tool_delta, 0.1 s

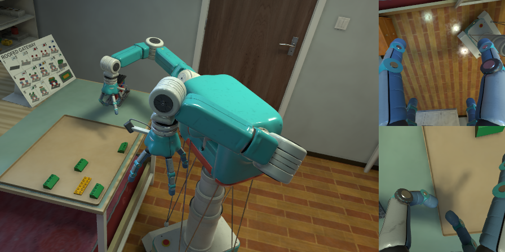R -281 791 1292, 1 100 -1, -89 0 -46, 20, tips 0 -17 111, 96 0 108, 0 17 111, -96 0 109. L -3 522 566, 0 100 -1, -47 1 88, 126, tips 0 73 123, 73 0 123, 0 -73 123, -73 0 123. Base. Camera 1702, 8 55 83, 99 -14 0

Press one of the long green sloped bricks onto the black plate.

R562526509500500485500t500500500i500500500m500500500r500500500 L500499500500500500500 B500500500
